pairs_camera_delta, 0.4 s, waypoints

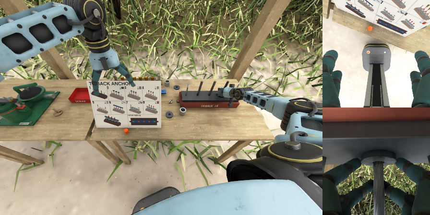R 439 -113 842, -1 -18 98, -100 0 -1, 51, tips 18 -30 131, 19 37 131, -19 8 126, -19 -8 126. L -177 -86 444, 0 64 77, 93 -28 23, 112, tips 19 66 131, 19 -66 131, -19 -66 131, -19 66 131. Base. Camera 676, 0 -64 -77

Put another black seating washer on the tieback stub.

R: position x=+0 y=-20 z=-24 grip=+22 thumb thumb_x=+0 thumb_y=-13 thumb_z=+0 index index_x=+0 index_y=+9 index_z=+0 middle middle_x=+0 middle_y=+31 middle_z=+5 ring ring_x=+0 ring_y=-31 ring_z=+5 | L: position x=+0 y=+0 z=+0 rotation rx=+0.1 ry=+0.0 rz=+0.0
